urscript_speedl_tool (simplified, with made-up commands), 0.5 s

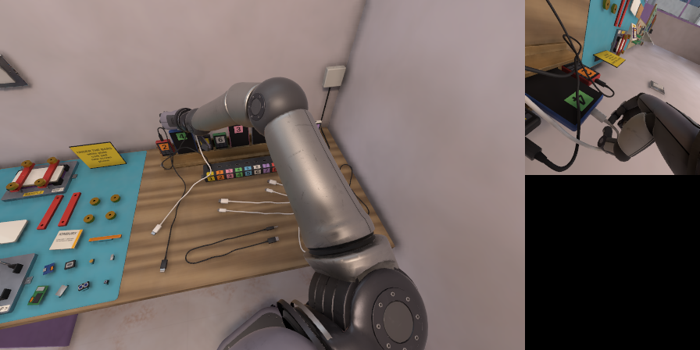R -284 443 577, -16 46 88, -98 0 -18, 1, tips 15 27 90, 16 44 92, 6 37 63, -8 33 56. Base. Head -35 52. Camera 1483, 0 79 61, 100 0 0

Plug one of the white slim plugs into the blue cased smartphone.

speedl(in_tool([0.011, 0.004, -0.004, 0.00, 0.00, 0.00]), a=5)
rq_move(255)
set_thumb([0.002, 0.026, -0.010])
set_index([0.002, -0.019, -0.013])
set_middle([0.000, 0.000, -0.006])
set_ring([0.000, 0.000, -0.005])
set_base([0.000, 0.000, 0.000])
set_head([0.00, 0.00])
